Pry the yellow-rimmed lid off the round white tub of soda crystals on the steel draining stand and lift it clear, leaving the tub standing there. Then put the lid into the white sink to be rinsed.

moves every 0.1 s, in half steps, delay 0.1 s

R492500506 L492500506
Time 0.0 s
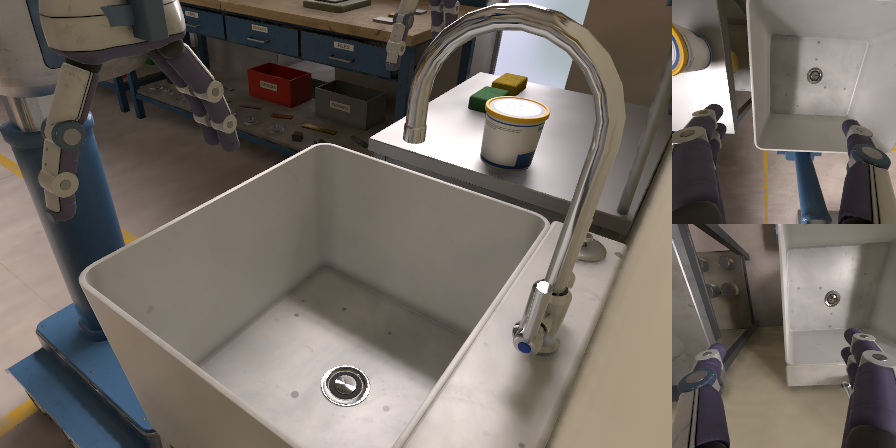C534 R467547337500600500560500580126t500425646i512574647m488574647e398479388 L534548427500600500440500420126t500575645i512426647m488426647e465479478

R494496504 L508502516492502496500
L529512534482504490500
L545518553472506484500
L551522561468508479500
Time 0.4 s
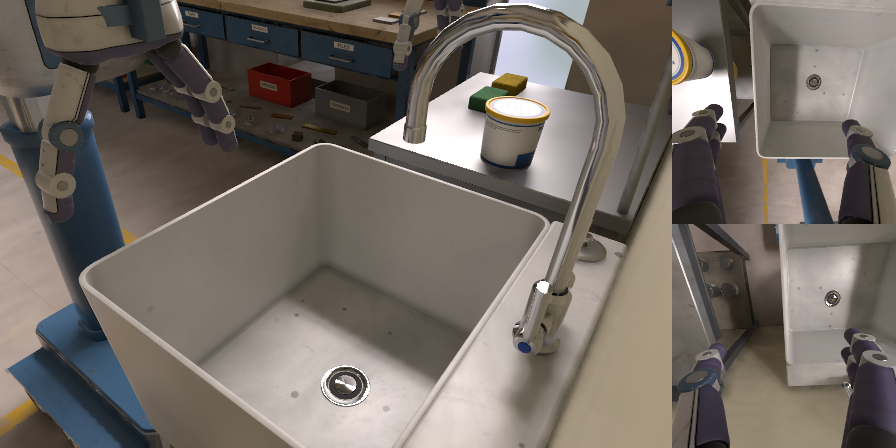C534 R467547336500600500560500580126t500425646i512574647m488574647e398479388 L539549431505599491439496421126t500575645i512426647m488426647e466476483

R494500510 L553522563468508479500
L551522565468506479500
L549524565468506477500
L547524567468506477500
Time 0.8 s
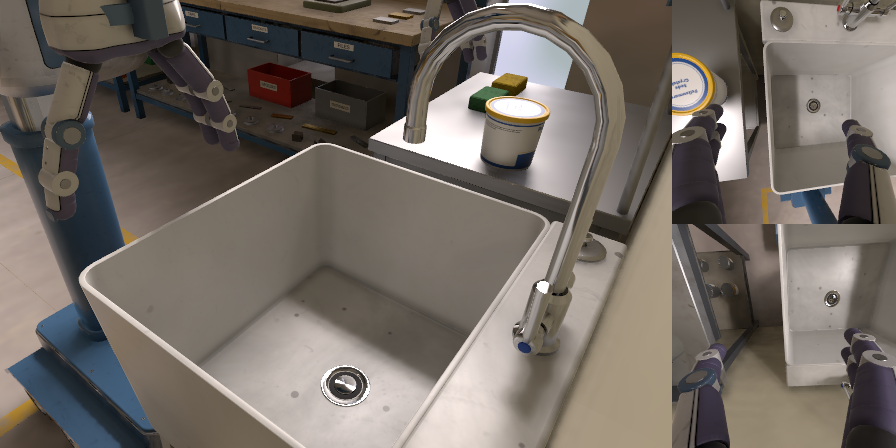C534 R467547337500600500560500580126t500425646i512574647m488574647e398479388 L551555443518592467433487427126t500575645i512426647m488426647e470472503

L545524571470504478500
L543524577470504478500
L537524579470504478500
L533526579468504477500
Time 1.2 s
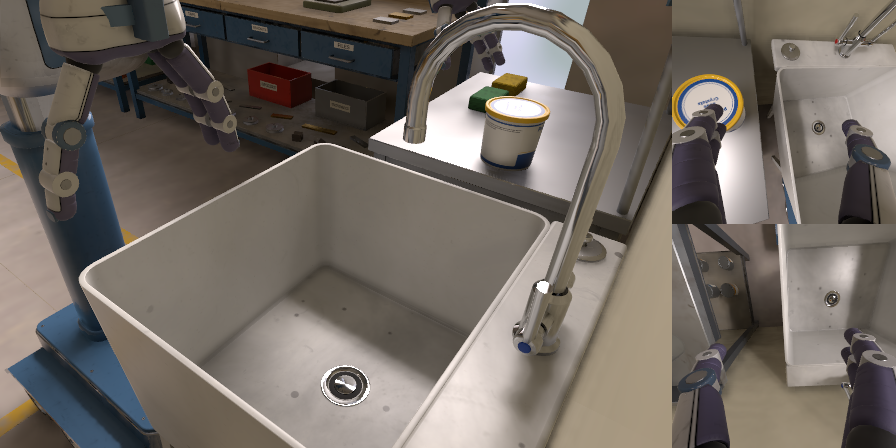C534 R467547337500600500560500580126t500425646i512574647m488574647e398479388 L561560456530578445427482434126t500575645i512426647m488426647e476478526

L529526578468504477500
L525526576470502478500
L521532576470500478500
L515534574472500478500
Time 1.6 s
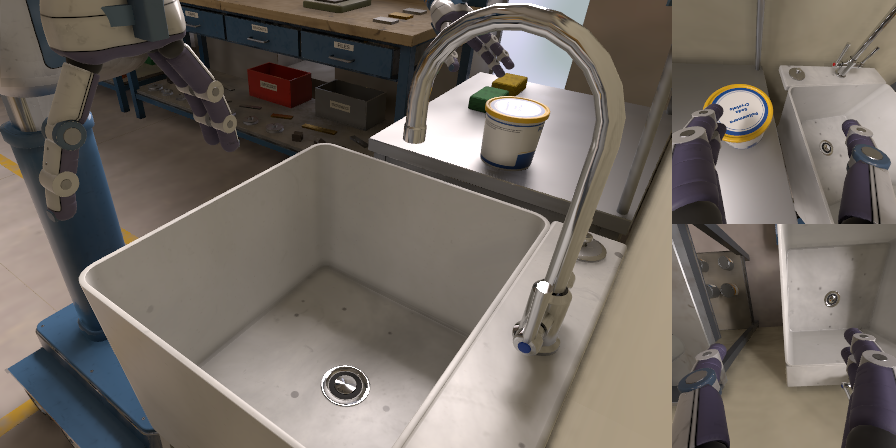C534 R467547337500600500560500580126t500425646i512574647m488574647e398479388 L569566470540556428421481441126t500575645i512426647m488426647e479494549

L511538572472500476500
L509540566472500474500
L509548558470498474500
L509556548470496474500
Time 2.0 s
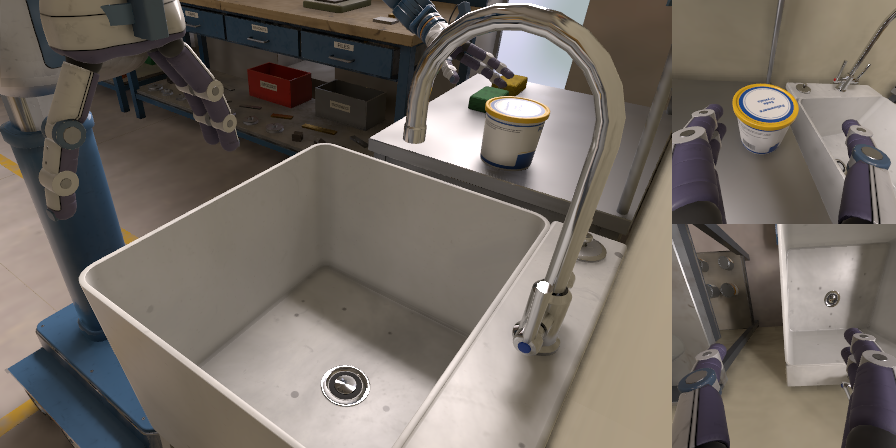C534 R467547337500600500560500580126t500425646i512574647m488574647e398479388 L574576482548531418418483446126t500575645i512426647m488426647e480510560

L511556534474496474500
L512556518478496478500
R492502504 L506540506484496484500
L498516502
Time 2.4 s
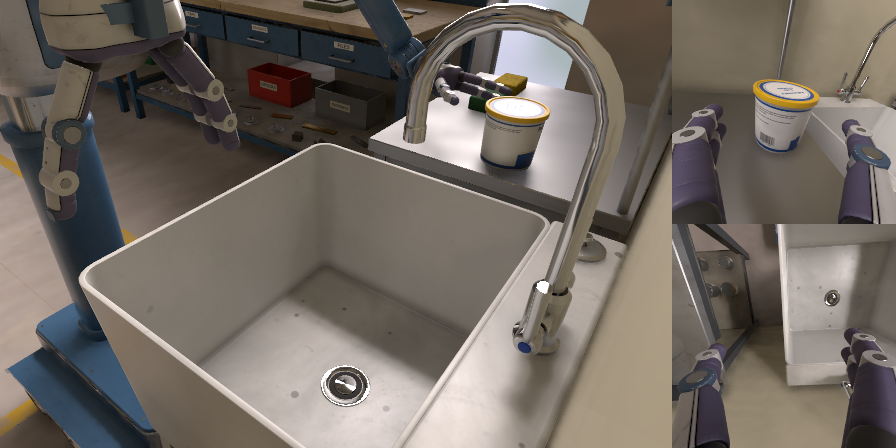C534 R468547337501600500560500580126t500425646i512574647m488574647e398479388 L577589488553507415416488447126t500575645i512426647m488426647e490520546

L494498504
hold
hold
hold
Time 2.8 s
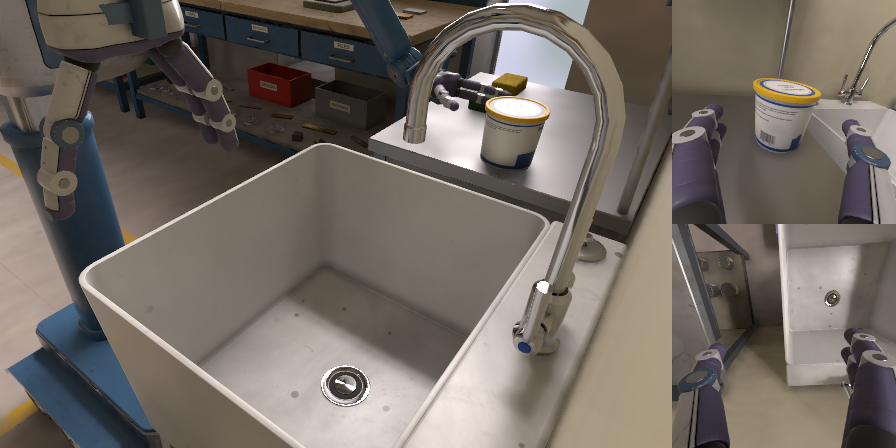C534 R467547337501600500560500580126t500425646i512574647m488574647e398479388 L577589487553505416416488446126t500575645i512426647m488426647e492523542

L508496484500500500500
L521494462
L525494450498500500500
L527494448498498498500
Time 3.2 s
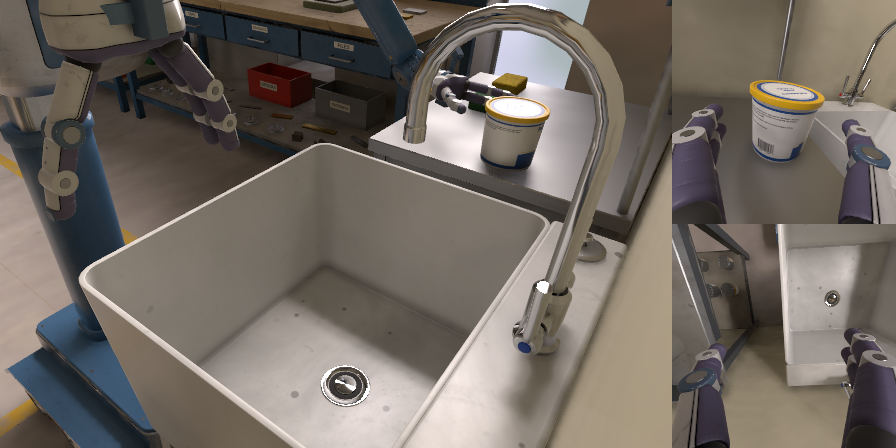C534 R467547337500600500560500580126t500425646i512574647m488574647e398479388 L581589482553504415416488447126t500575645i512426647m488426647e493524537

L527496448
L527496452
L523496460
L514496470
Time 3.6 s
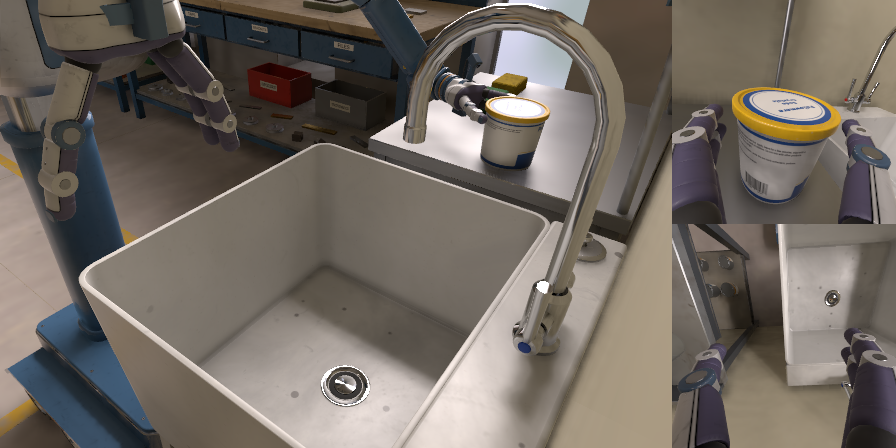C534 R467547337501600500560500580126t500425646i512574647m488574647e398479388 L588589470553503415416488447126t500575645i512426647m488426647e496528524

L504496486
L498496500
hold
hold
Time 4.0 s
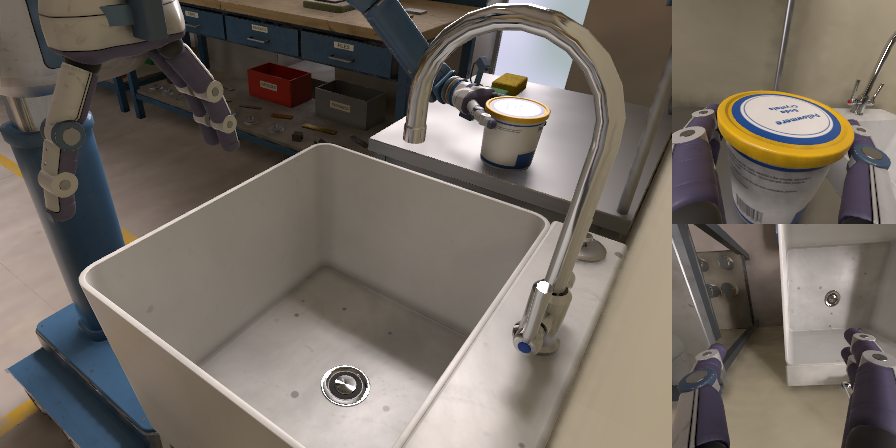C534 R467547337500600500560500580126t500425646i512574647m488574647e398479388 L590590466553503415416488447126t500575645i512426647m488426647e497531520

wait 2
L494494506
L494494508
L494494508
hold
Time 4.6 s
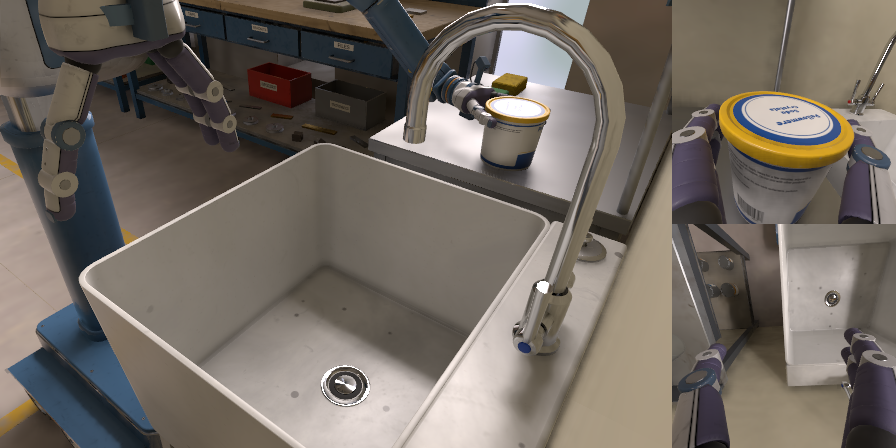C534 R467547337500600500560500580126t500425646i512574647m488574647e398479388 L590589466554503416416488447126t500575645i512426647m488426647e497531520

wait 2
L494498506t500495500i500505500m500505500
L494500506
Lt500495500i500505500m500505500
Lt500496500i500504500m500504500
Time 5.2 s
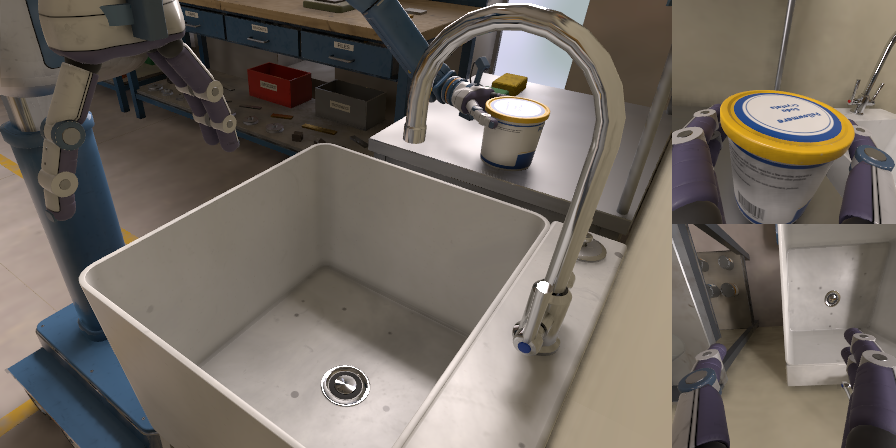C534 R467547337500600500560500580126t500425646i512574647m488574647e398479388 L590590467554503416416488447123t500571646i512431647m488431647e497531520

Lt500496500i500505500m500505500
Li500504500m500504500
Lt500497500i500504500m500504500
Li500504500m500504500
Lt500497500i500504500m500504500
Lt500497500i500504500m500504500
Lt500497500i500504500m500504500
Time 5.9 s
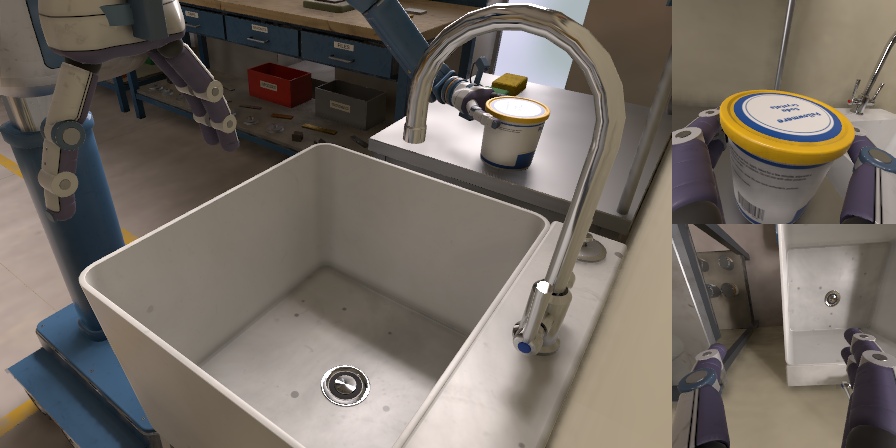C534 R467547337500600500560500580126t500425646i512574647m488574647e398479388 L590590467554503416416488447106t500563646i512440647m488440647e497531520

Lt500502500i500504500m500499500
Li500499500
L494496504504500500500t500483501i500512501m500513501
L494496506510500502500t500463500i500526501m500528501
L494496508514498502500t500451494i500538498m500539498
L496498510516498502500
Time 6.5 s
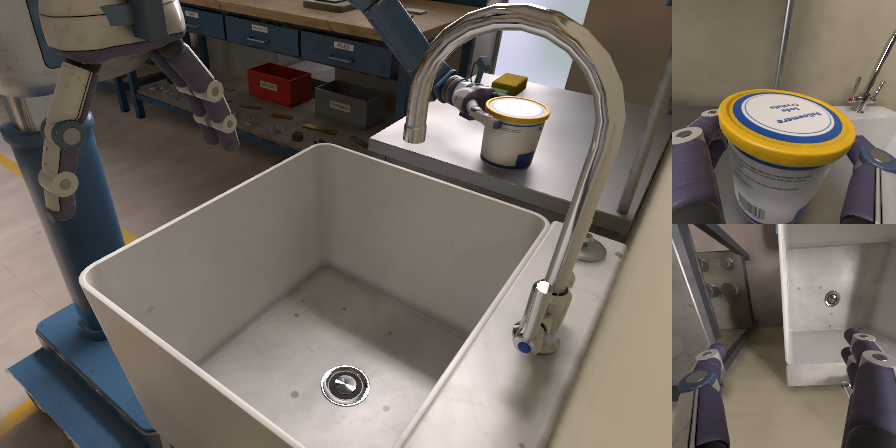C534 R467547337500600500560500580126t500425646i512574647m488574647e398479388 L590590466553505415416489447100t500559646i512443647m488442647e496530520

L496500510516498500500t500453493i500539497m500540497
L494502510518498500500
L496502512518498500500
L496502512516498504500
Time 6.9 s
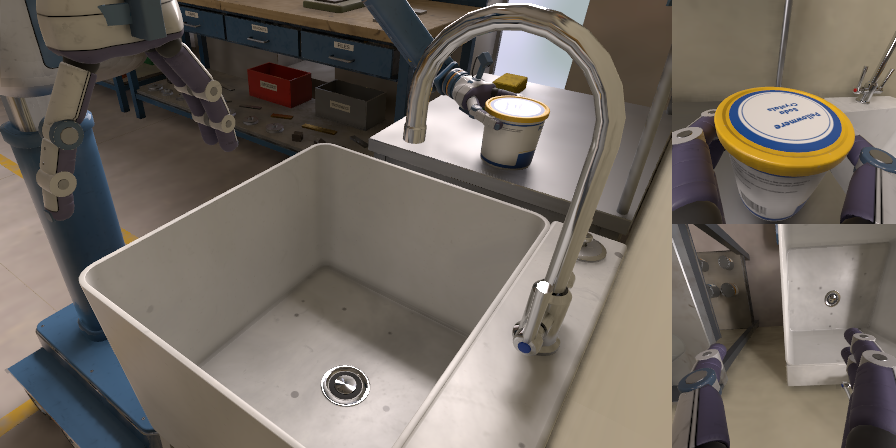C534 R467547337500600500560500580126t500425646i512574647m488574647e398479388 L590590467554515417417493445098t500558646i512443647m488442647e496525522

L496502512514498504500
L496500510514500504500
L496500510514500506500
L496498510512498506500
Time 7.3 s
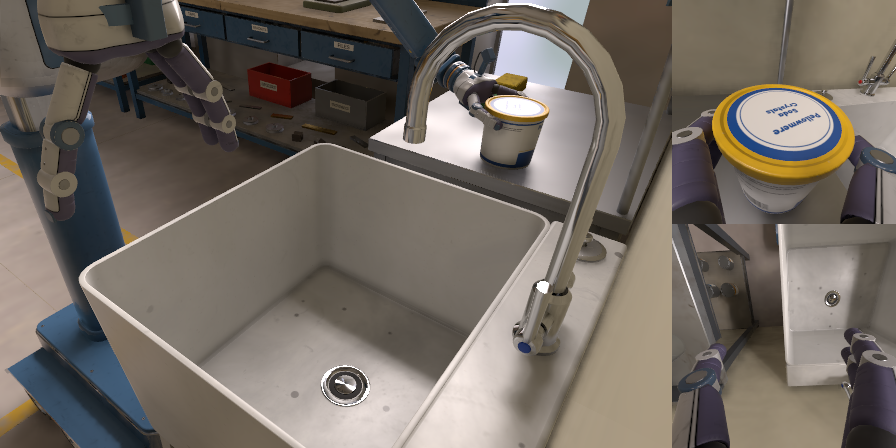C534 R467547337500600500560500580126t500425646i512574647m488574647e398479388 L590590467554523419418493444098t500557646i512443647m488441647e496521524

L496498508512498504500
L496498508512498506500
L496498508510498506500
L496498508
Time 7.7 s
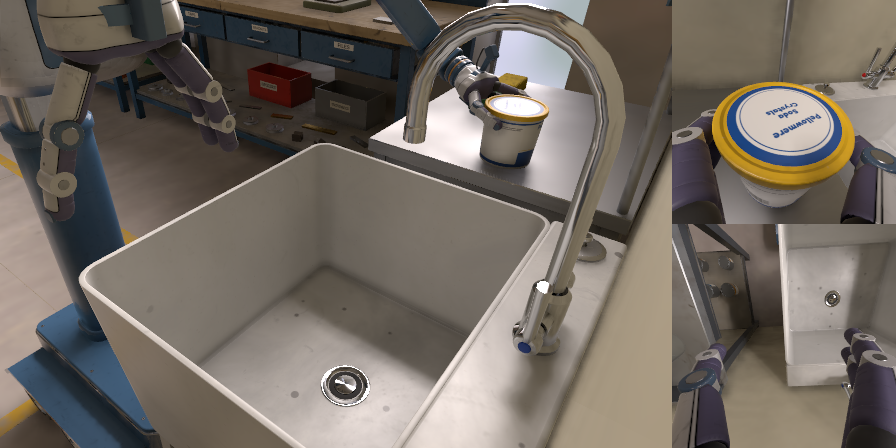C534 R467547337500600500560500580126t500425646i512574647m488574647e398479388 L590590468553531421418493443098t500557645i512443647m488442647e495518525

hold
hold
L498500506508498496500
L500504506512496492500t500450491i500543495m500544495
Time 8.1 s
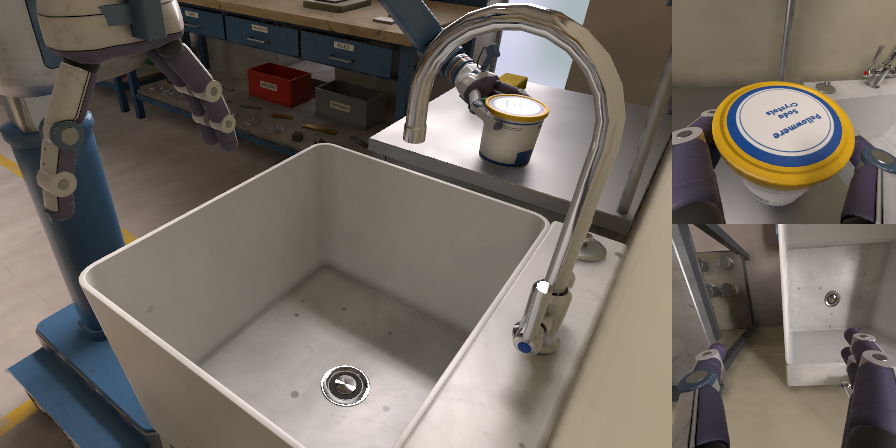C534 R467547337500600500560500580126t500425646i512574647m488574647e398479388 L590590468553532422419494442098t500558645i512444647m488442647e495517525

L500504506514496496500t500448491i500543495m500545495
L500504508516496502500i500543495
L498504510516496506500
L498504510518496508500
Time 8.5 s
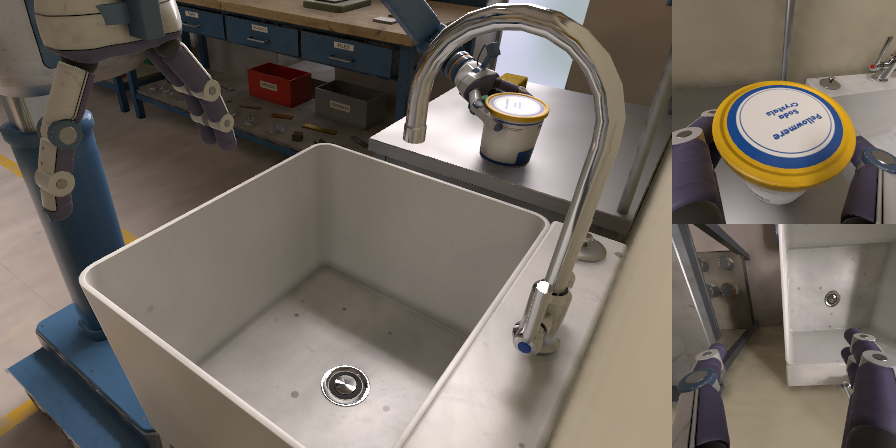C534 R467547337501600500560500580126t500425646i512574647m488574647e398479388 L590590468555537425420498441098t500558645i512444647m488442647e494515525

L498504508520496508500
L496504508520496508500
L494504508518496508500
L496504508518496508500
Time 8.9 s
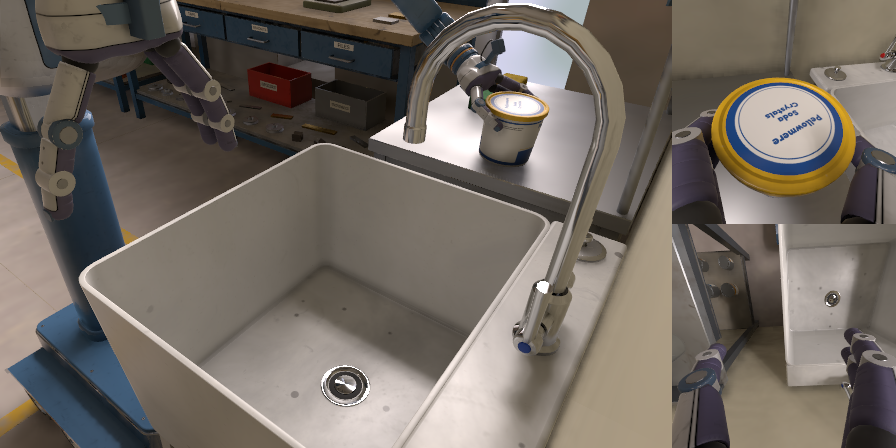C534 R467547337500600500560500580126t500425646i512574647m488574647e398479388 L590590469554547430421499439097t500557645i512444646m488442647e493511526

L496506508518496510500
L494506508516496508500
L494506508
L496506508
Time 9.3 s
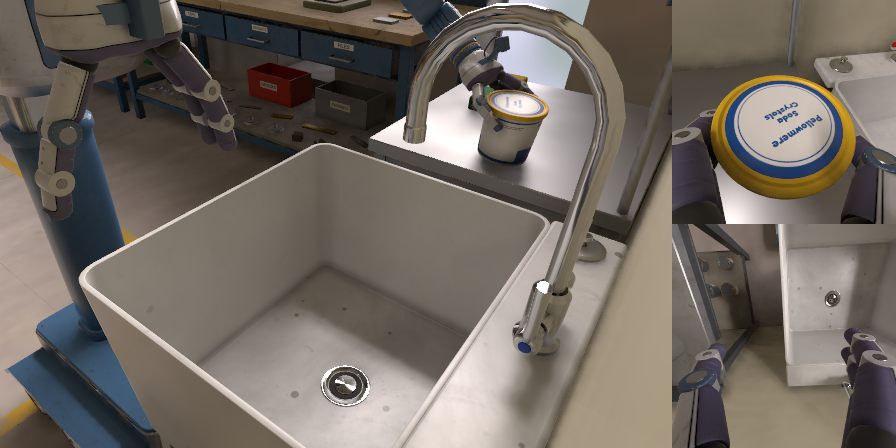C534 R467547337500600500560500580126t500425646i512574647m488574647e398479388 L590590469553555435422500437097t500557645i512444646m488442647e493508525

hold
hold
hold
hold
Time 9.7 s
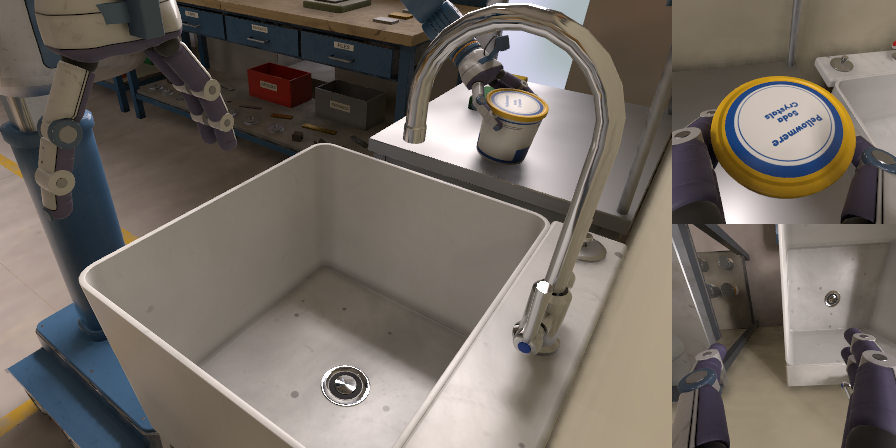C534 R467547337501600500560500580126t500425646i512574647m488574647e398479388 L590589470553555435422500437097t500557645i512444646m488442647e493508525

R498502504
hold
hold
hold
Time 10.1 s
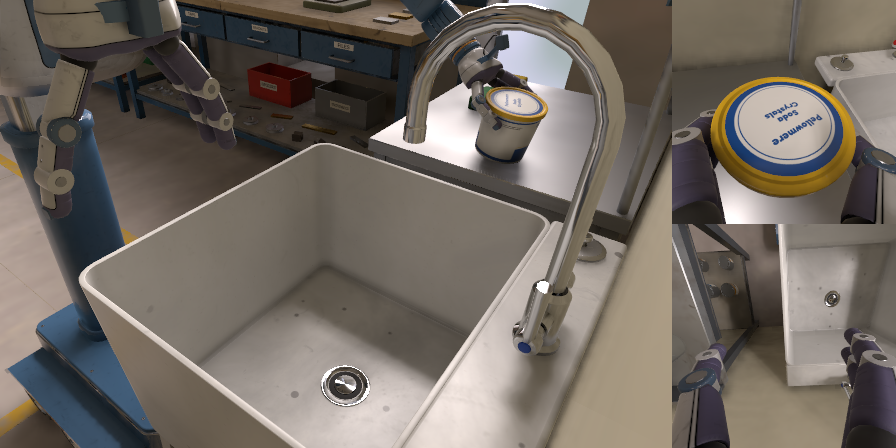C534 R467547337501600500560500580126t500425646i512574647m488574647e398479388 L590589470553556436422501437097t500557645i512444646m488442647e492507526

hold
hold
hold
hold
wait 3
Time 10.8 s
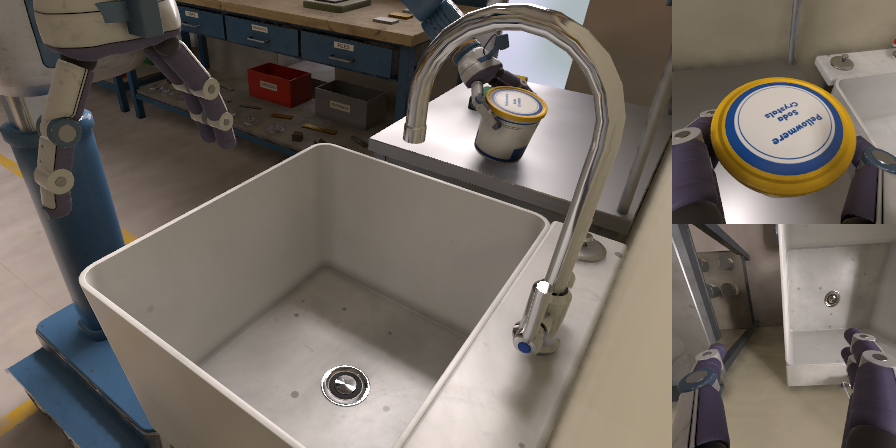C534 R467547337501600500560500580126t500425646i512574647m488574647e398479388 L589589470553556436422501437097t500557645i512444646m488442647e492507526

hold
hold
hold
hold
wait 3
